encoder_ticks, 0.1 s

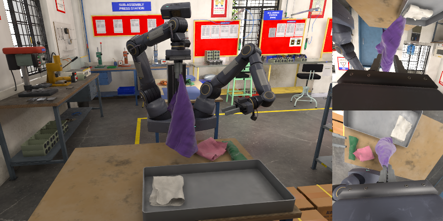R joints -19 24 27 66 -28 104 18, 430 -69 498, 5 -1 -100, 38 -93 2, 2. L joints 34 29 13 102 46 79 47, 428 175 304, 2 -97 -25, 100 2 0, 35. Torso joints 579. Base. Camera 1437 -218 665, -95 8 -32, 9 100 -3
1833,2322,2354,2796,1731,3232,2254,2,2440,2379,2192,3211,2566,2949,2588,35,579,0,0,2048

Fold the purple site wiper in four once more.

1822,2317,2335,2800,1739,3228,2351,0,2435,2379,2192,3218,2566,2938,2584,35,579,0,0,2048
